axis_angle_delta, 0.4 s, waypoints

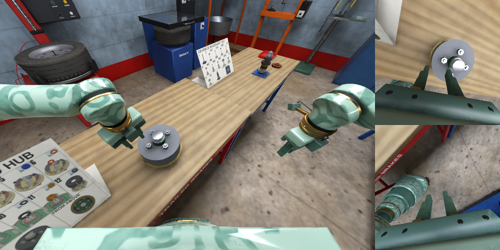R 343 -346 189, 0 0 -100, 36 -93 0, 27. L 370 181 217, 18 2 -98, 76 -64 13, 40. Base. Head 0 50. Camera 131 0 584, 64 0 -77, 0 -100 0

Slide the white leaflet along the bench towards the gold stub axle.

right position: 0.0 0.0 0.0; rotation: -0.99 0.15 -0.02 0.1
left position: -1.8 9.3 3.7; rotation: -0.30 0.38 0.88 28.3
base: 0.0 0.0 0.0
